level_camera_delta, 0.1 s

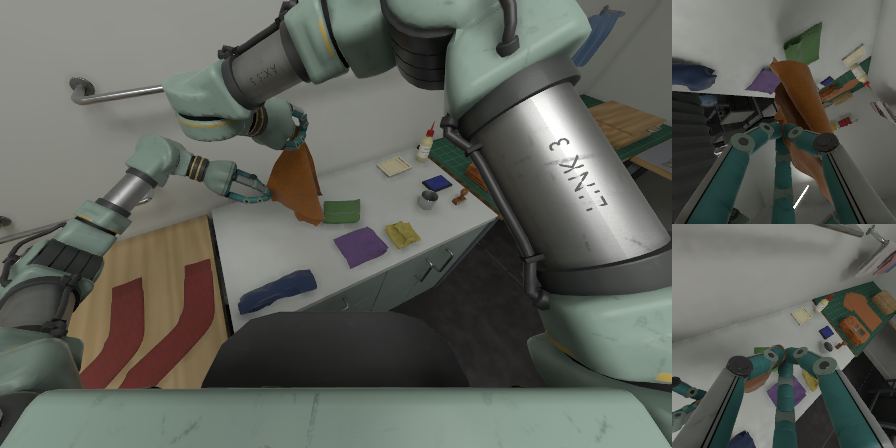R -82 267 476, 35 56 75, 89 5 -45, 0, tips 0 -8 148, 6 4 148, -4 5 148. L -195 438 452, 82 57 9, -10 -1 100, 0, tips 0 6 148, 7 -5 149, -7 -5 148. Base. Head 0 52. Camera 1093, 0 79 62, 100 0 0

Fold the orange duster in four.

R507505490488509508519t500521487i477487482m523484481 L486483482500495512521t500479487i475516481m524515482 B500500500
